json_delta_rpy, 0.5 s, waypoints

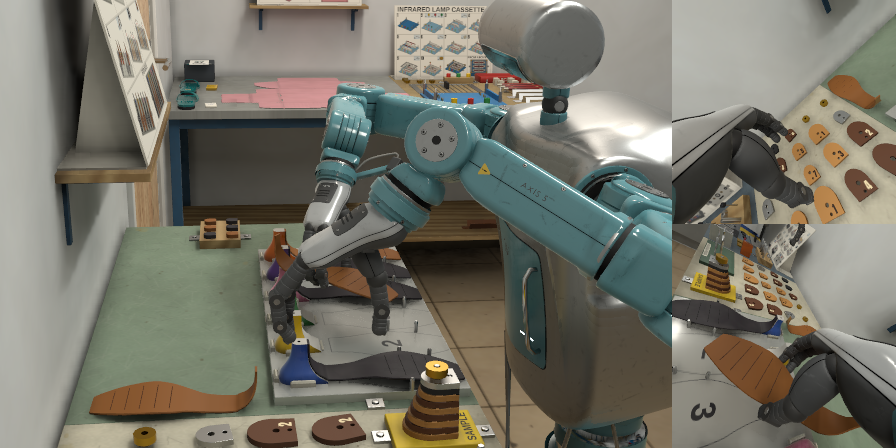R 449 -39 98, -10 9 -99, 61 79 1, 61, tips 15 7 124, 24 86 125, 6 79 125. L 496 382 207, 0 0 -100, -100 -1 0, 80, tips 15 1 124, 24 -94 125, 6 -94 125. Base. Camera 597 1209 602, -12 -94 -32, -99 12 2

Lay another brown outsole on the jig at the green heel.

{"right": {"position": {"x": -58.5, "y": -4.2, "z": -25.5}, "rotation": {"roll": 0.1, "pitch": 0.6, "yaw": 35.3}, "grip": 0.47, "thumb": {"thumb_x": 1.0, "thumb_y": 7.1, "thumb_z": 0.0}, "index": {"index_x": -1.0, "index_y": -4.0, "index_z": 0.0}, "middle": {"middle_x": 0.0, "middle_y": -5.0, "middle_z": 0.0}}, "left": {"position": {"x": -0.1, "y": 0.1, "z": 0.0}, "grip": 0.84, "thumb": {"thumb_x": 0.0, "thumb_y": 0.3, "thumb_z": 0.3}, "index": {"index_x": 0.0, "index_y": 0.1, "index_z": 0.0}, "middle": {"middle_x": -0.1, "middle_y": 0.4, "middle_z": -0.1}}, "base": {"forward": 0.0, "left": -0.4, "turn_left": 0.0}}
